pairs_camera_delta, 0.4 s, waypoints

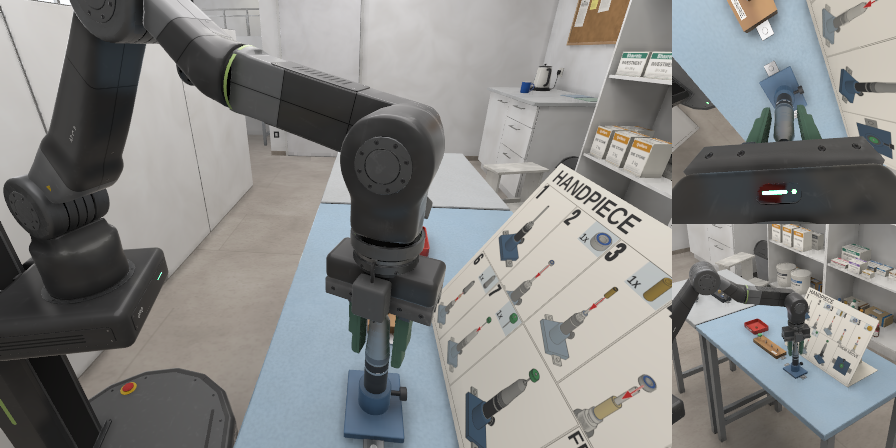R 48 140 393, 0 89 46, 89 21 -40, 37. Camera 1254, 0 -89 -45

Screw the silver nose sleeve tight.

position x=+0 y=-1 z=+0 rotation rx=+0.3 ry=-43.5 rz=-22.6
